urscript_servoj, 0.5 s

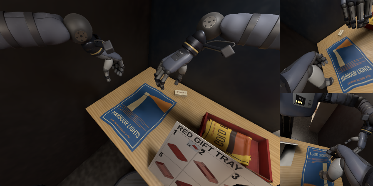R joints 120 44 -115 101 144 -66 -68, 449 -121 1126, -1 0 -100, -33 94 0, 51, tips 15 14 124, 21 79 125, 4 80 125, -13 80 122, -27 82 109. L joints 122 41 -114 108 100 -56 26, 512 113 1117, -13 9 -99, -78 61 16, 50, tips 15 -14 124, 21 -79 125, 4 -79 125, -13 -80 122, -27 -81 109. Torso joints 732. Base. Head 0 49. Camera 126 -1 1441, 66 0 -75, 0 -100 0
servoj([2.0891, 0.7670, -2.0027, 1.7563, 2.5209, -1.1599, -1.1790]) # right
rq_move(121) # right
set_thumb([0.015, 0.014, 0.124]) # right
set_index([0.021, 0.079, 0.125]) # right
set_middle([0.004, 0.080, 0.125]) # right
set_ring([-0.013, 0.080, 0.122]) # right
set_little([-0.027, 0.082, 0.109]) # right
servoj([2.1278, 0.7178, -1.9907, 1.8766, 1.7526, -0.9713, 0.4623]) # left
rq_move(122) # left
set_thumb([0.015, -0.014, 0.124]) # left
set_index([0.021, -0.079, 0.125]) # left
set_middle([0.004, -0.079, 0.125]) # left
set_ring([-0.013, -0.080, 0.122]) # left
set_little([-0.027, -0.081, 0.109]) # left
set_torso([0.732])
set_base([0.000, 0.000, 0.0000])
set_head([-0.0011, 0.8521])

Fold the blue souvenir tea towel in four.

servoj([1.8772, 0.6804, -2.0001, 1.6739, 2.4649, -1.1698, -1.3328]) # right
set_little([-0.027, 0.081, 0.109]) # right
servoj([1.9148, 0.6881, -2.0260, 1.7587, 1.6544, -0.7312, 0.3855]) # left
rq_move(121) # left
set_index([0.022, -0.080, 0.125]) # left
set_little([-0.027, -0.082, 0.109]) # left
set_base([0.000, 0.000, 0.0001])
set_head([-0.0011, 0.8550])
